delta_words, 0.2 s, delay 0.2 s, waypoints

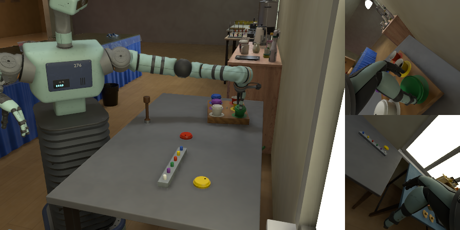R -473 360 841, 0 100 0, 88 0 -47, 81, tips 13 -10 103, 18 89 104, 3 90 105. L 338 488 1441, -1 100 -1, -12 -1 -99, 63, tips 12 -3 106, 20 -79 106, 6 -79 106. Base. Camera 575, 0 35 94, 100 0 0

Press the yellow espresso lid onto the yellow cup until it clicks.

R tipaway 0t500500500i500500500m500500500 L up 20 tipaway 0 open 17t501512499i500493499m500494499 B500500500
